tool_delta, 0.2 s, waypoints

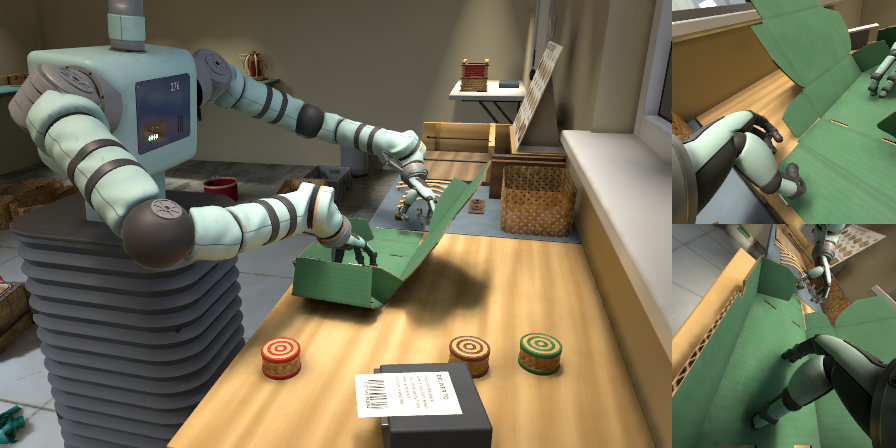R 19 467 943, 2 100 1, 70 -3 71, 81, tips 12 -9 104, 18 82 106, 3 88 104. L 170 444 1165, -34 87 -36, -72 0 70, 22, tips 14 -15 90, 14 -64 92, 5 -37 62. Base. Camera 1279, -1 35 94, 100 2 0

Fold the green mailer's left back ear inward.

R500498510501501500496t501503501i500503499m501498501 L492475506502508486500t500500500i500500500m500500500 B500500500
